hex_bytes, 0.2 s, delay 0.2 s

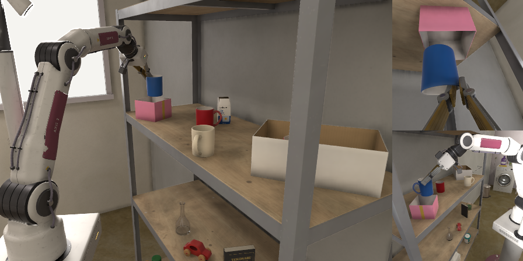R -224 161 1402, 24 64 73, -95 0 32, 8. Camera 1460, 0 29 96, 100 1 0

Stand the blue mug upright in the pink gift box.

7FD805805800800800FF3
